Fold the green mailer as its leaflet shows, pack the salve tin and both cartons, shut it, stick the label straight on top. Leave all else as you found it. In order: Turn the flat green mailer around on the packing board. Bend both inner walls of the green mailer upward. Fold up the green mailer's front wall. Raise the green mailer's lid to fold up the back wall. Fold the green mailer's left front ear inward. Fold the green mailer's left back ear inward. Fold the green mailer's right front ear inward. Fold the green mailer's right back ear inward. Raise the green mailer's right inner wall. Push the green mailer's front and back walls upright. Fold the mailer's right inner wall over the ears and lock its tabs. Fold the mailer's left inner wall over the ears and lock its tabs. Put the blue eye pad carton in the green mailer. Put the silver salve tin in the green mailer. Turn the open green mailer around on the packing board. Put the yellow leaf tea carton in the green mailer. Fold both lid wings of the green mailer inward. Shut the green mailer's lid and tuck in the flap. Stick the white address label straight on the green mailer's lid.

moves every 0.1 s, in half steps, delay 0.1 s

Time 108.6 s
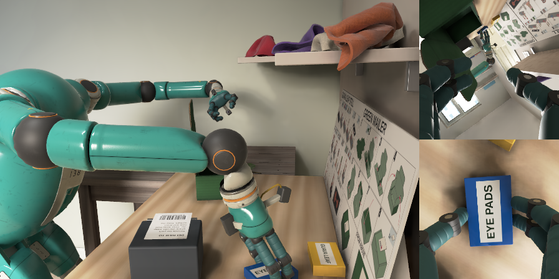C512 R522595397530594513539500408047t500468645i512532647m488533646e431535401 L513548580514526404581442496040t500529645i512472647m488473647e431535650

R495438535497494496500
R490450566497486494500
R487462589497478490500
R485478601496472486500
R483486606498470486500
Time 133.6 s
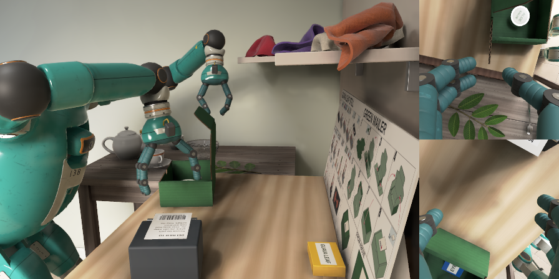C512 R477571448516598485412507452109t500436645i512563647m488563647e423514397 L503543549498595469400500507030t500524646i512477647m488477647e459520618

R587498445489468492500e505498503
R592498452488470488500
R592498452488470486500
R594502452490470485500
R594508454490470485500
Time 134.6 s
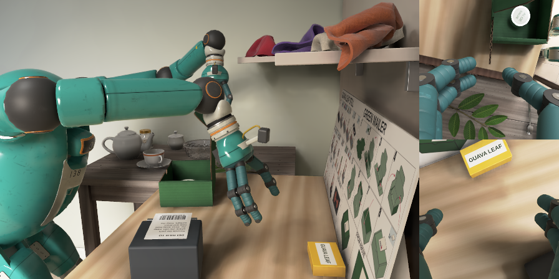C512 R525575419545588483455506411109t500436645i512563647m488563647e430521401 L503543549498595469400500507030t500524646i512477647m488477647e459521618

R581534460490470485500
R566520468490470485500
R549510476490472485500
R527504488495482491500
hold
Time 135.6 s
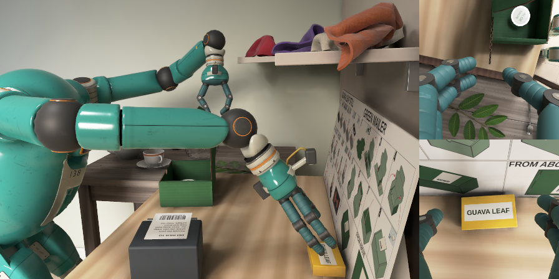C512 R546582408560579491484500401109t500436645i512563647m488563647e437530406 L503543549498595469400500507030t500524646i512477647m488477647e459521618

R514544502503498522500
R510546502503498518500
R504540501501498510500
R500530500
R500516498
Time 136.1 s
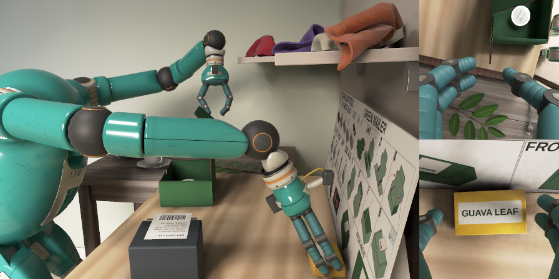C512 R549592408549587494486500401109t500436645i512563647m488563647e447535417 L503544550498595469400500507030t500524646i512477647m488477647e459521618

hold
hold
R500500502
hold
hold
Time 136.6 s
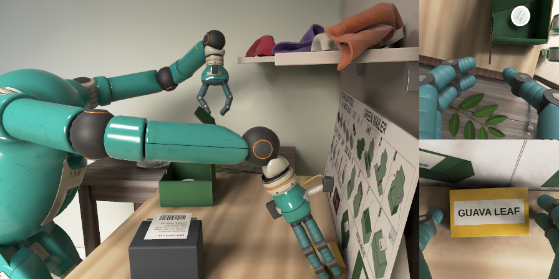C512 R549595408548587494487500401109t500436645i512563647m488563647e447536418 L503543549498595469400500507030t500524646i512477647m488477647e459521618

Rt500510500i500493499m500491500
Rt500514500i500489499m500488500
Ri500489500m500488500
Ri500488500m500487500
Rt500499500i500494500m500494500
Rt500496500i500499500m500498500
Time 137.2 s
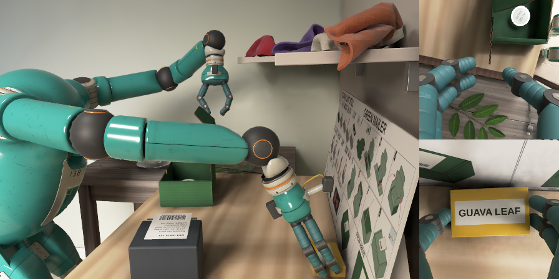C512 R549595408548587494487500401087t500448645i512552647m488552646e447536418 L503543549498595469400500507030t500524646i512477647m488477647e459521618

Rt500502501i500498500m500498500
Rt500508502i500496501m500496501
Rt500506501i500494500m500494500
Rt500510500i500488500m500488500
hold
Rt500510500
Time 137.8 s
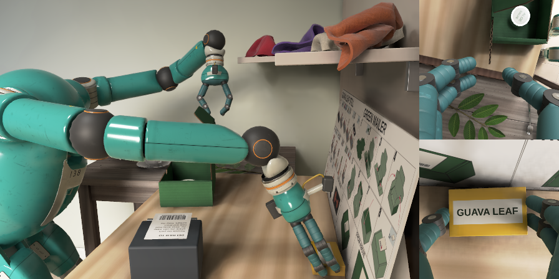C512 R549595408548587494487500401085t500446646i512549647m488549646e447536418 L503543549498595469400500507030t500524646i512477647m488477647e459521618

Rt500511500
R498488502
R494462503
R479444509
R451444524500500502500e456452446
R428454533
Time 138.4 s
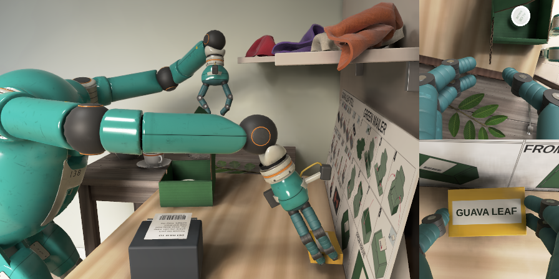C512 R547588409548587494487500401084t500446646i512548647m488547646e444532414 L503543549498595469400500507030t500524646i512477647m488477647e459521618

R413464539501498504500
R404470545501498506500
R404464547501498508500
R404462547501498508500
R404466549501496506500
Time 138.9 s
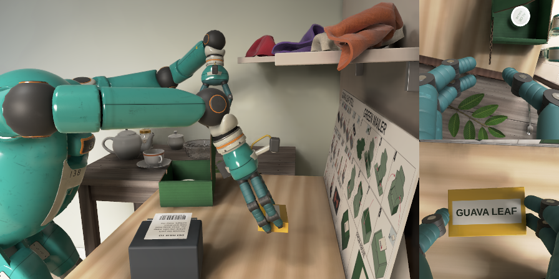C512 R526579419545589494487499401084t500446646i512548647m488547646e427521399 L503543549498595469400500507030t500524646i512477647m488477647e459521618

R404474547501496506500
R404482547503498506500
R404486547503498506500
R404490547501498506500
R404492551501498504500
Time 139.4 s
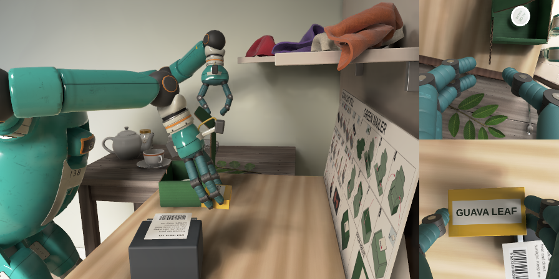C512 R497571433541591495490500401084t500446646i512547647m488547646e413514392 L503543549498595469400500507030t500524646i512477647m488477647e459521618

R407494556
R421498566502498498500e488486500
R444504583501496496500e526496512
R466510600499496496500e568510524
R484512608499498496500
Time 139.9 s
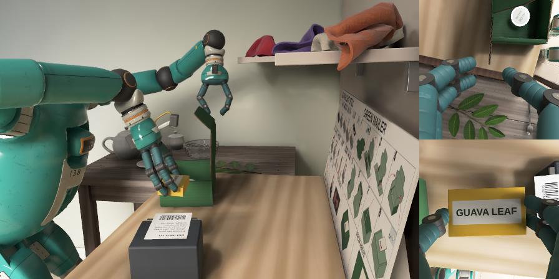C512 R476570447542591496491500400084t500446646i512547647m488547646e409511391 L503543549498595469400500507030t500524646i512477647m488477647e459520618

R492510610501498496500
R496508610501498496500
R498506609501498496500
R502504609501498496500e597514597
R504504609501498496500e586510600
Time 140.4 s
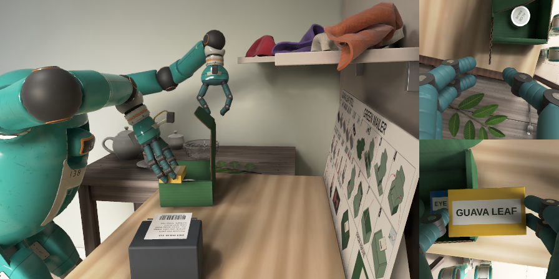C512 R472573480546589497494500400084t500446646i512547647m488547646e437517407 L503543549498595469400500507030t500524646i512477647m488477647e459521618

R504504607e575510606
R510516596e558514601
R521538572
R525550547
R523552521
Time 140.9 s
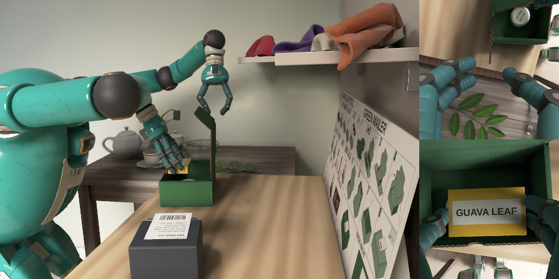C512 R475575504548588497494500400084t500446646i512547647m488547646e455521433 L503543550498595469400500507030t500524646i512477647m488477647e458520618

R517540504
R508530499
R502524500
R500520500
R500516500t500506500i500495500m500495500 L500500500
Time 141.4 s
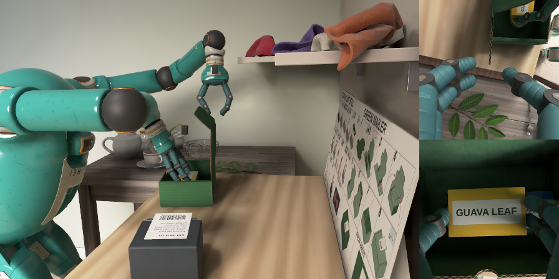C512 R479587509548588498495500400084t500446646i512547647m488547646e457528436 L503543549498595469400500507030t500524646i512477647m488477647e459520618

R500508500t500501500i500499500m500499500
Rt500499500i500501500m500501500
R498500500498500500500t500498500i500503500m500503500
Rt500497500i500504500m500504500
R500500500t500495500i500508500m500508500
